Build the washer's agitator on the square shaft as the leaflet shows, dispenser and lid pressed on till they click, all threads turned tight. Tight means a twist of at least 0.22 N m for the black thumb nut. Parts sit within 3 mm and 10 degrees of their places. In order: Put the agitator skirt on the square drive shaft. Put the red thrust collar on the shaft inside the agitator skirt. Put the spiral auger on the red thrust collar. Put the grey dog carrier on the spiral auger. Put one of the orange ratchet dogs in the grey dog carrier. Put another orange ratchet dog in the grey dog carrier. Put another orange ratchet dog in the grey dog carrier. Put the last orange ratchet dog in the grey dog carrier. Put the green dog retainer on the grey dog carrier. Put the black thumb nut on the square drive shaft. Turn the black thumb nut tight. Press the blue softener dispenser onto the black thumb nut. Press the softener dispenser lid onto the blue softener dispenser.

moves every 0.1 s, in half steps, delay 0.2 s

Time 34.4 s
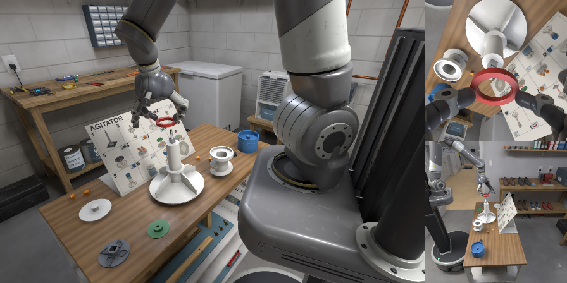C529 R460573419507594532401502515052t500460664i530595676m500536666r470595676e519453346

R502572504
R502564501
R501546498
R501524498
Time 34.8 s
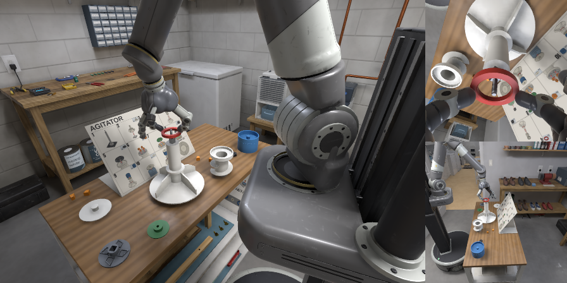C529 R461587421509594533401504517052t500460664i530595676m500536666r470595676e508457346

hold
hold
hold
R500502500
R500506500
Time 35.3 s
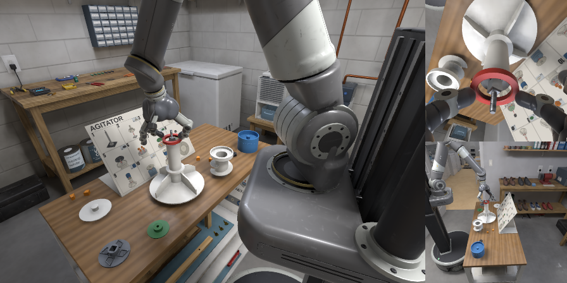C529 R461591421509594533401503517052t500460664i530595676m500536666r470595676e505458346

R500508500
R500510500
R500510500
R499510502
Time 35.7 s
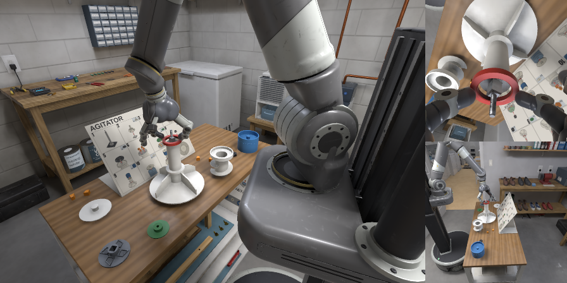C529 R461592421509594533401503517052t500460664i530595676m500536666r470595676e504459347

R499510502
R502508501
R503506499
R500502500
